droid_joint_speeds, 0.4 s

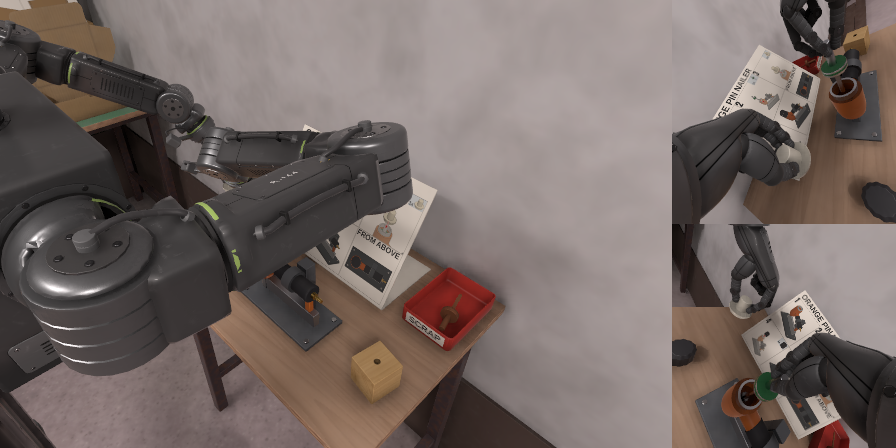R joints 89 5 -107 108 43 -70 91, 428 123 259, 2 1 -100, 90 43 3, 4, tips 13 31 105, 20 44 106, 6 50 105, -9 36 48, -18 35 44. L joints 95 73 -119 111 89 -30 -10, 471 277 229, -1 0 -100, -71 70 0, 18, tips 13 -23 104, 21 -53 106, 5 -55 106, -8 -36 49, -18 -34 44. Torso joints 869. Base. Camera 32 -501 795, 55 55 -63, 71 -70 1

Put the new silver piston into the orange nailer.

[-0.04, -0.01, -0.03, -0.01, -0.06, 0.01, 0.03, 1.00, 0.000, 0.000, 0.000, 0.000, 0.000, 0.000, 0.000, 0.000, 0.000, 0.000, 0.000, 0.000, 0.000, 0.000, 0.000, 0.00, 0.00, 0.00, 0.00, 0.00, 0.00, 0.00, 0.97, 0.000, 0.000, 0.000, 0.000, 0.000, 0.000, 0.000, 0.000, 0.000, 0.000, 0.000, 0.000, 0.000, 0.000, 0.000, 0.000, 0.000, 0.000, 0.000]
